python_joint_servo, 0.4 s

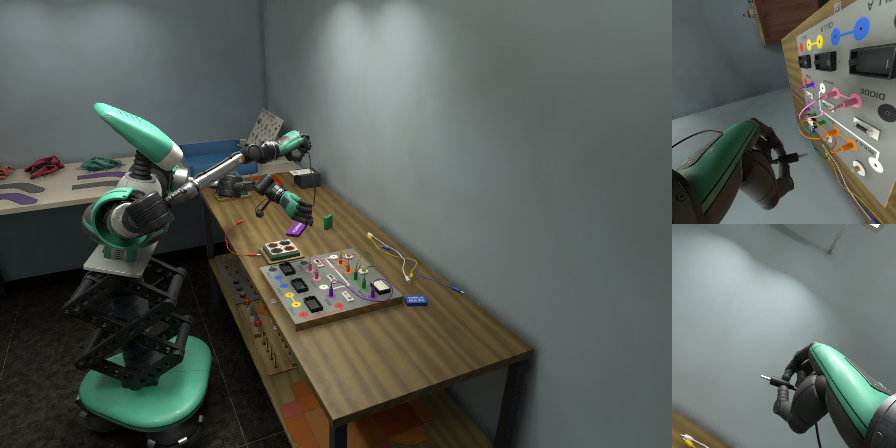R joints 145 56 -106 94 89 -19 28, 666 -143 1238, 65 45 -61, 55 27 79, 0, tips 17 35 106, 19 56 107, 7 45 63, -10 43 56, -22 42 51. L joints 91 8 -65 81 37 -49 -36, 686 -143 995, 89 2 -46, -3 100 -1, 0, tips 16 -35 106, 19 -55 106, 7 -45 63, -10 -43 56, -22 -42 51. Torso joints 149. Base. Camera 582 -1669 1667, 11 91 -41, 99 -12 0
right.servo_j([2.537, 0.972, -1.853, 1.649, 1.559, -0.324, 0.482])
right.gripper.move(0.000)
right.move_thumb(0.017, 0.035, 0.106)
right.move_index(0.019, 0.056, 0.107)
right.move_middle(0.007, 0.045, 0.063)
right.move_ring(-0.010, 0.043, 0.056)
right.move_little(-0.022, 0.042, 0.051)
left.servo_j([1.585, 0.139, -1.143, 1.413, 0.639, -0.853, -0.636])
left.gripper.move(0.000)
left.move_thumb(0.016, -0.035, 0.106)
left.move_index(0.019, -0.055, 0.106)
left.move_middle(0.007, -0.045, 0.063)
left.move_ring(-0.010, -0.043, 0.056)
left.move_little(-0.022, -0.042, 0.051)
torso.move(0.149)
base.move(0.000, 0.000, 0.000)

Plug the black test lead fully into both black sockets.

right.servo_j([2.363, 1.038, -1.679, 1.582, 2.009, -0.601, -0.264])
right.move_thumb(0.020, 0.052, 0.097)
right.move_index(0.023, 0.039, 0.096)
right.move_ring(-0.010, 0.044, 0.055)
right.move_little(-0.021, 0.042, 0.051)
left.servo_j([1.549, 0.140, -1.146, 1.431, 0.643, -0.887, -0.597])
left.move_thumb(0.020, -0.053, 0.095)
left.move_index(0.022, -0.039, 0.096)
left.move_ring(-0.010, -0.044, 0.055)
